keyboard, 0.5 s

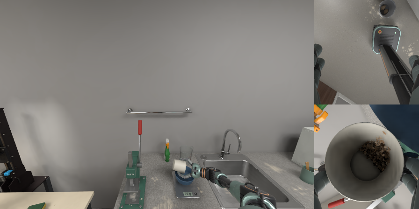R 176 647 672, -82 20 53, -22 75 -62, 74, tips 0 -48 145, 12 44 146, -12 42 146. L -416 324 -144, 0 100 0, 70 0 72, 126, tips 0 75 145, 12 -74 147, -12 -74 147. Head -46 14. Camera 804, 0 24 97, 100 0 0

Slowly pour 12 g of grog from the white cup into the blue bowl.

R> r1 j2 x14
